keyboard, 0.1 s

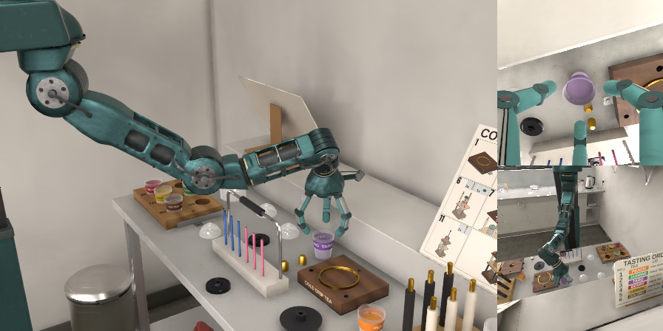R 164 650 1251, 0 100 0, -24 0 -97, 71, tips 0 -44 152, 38 22 152, -38 22 152. Base. Camera 736, -1 36 93, 100 3 0

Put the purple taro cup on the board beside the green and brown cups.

> f4
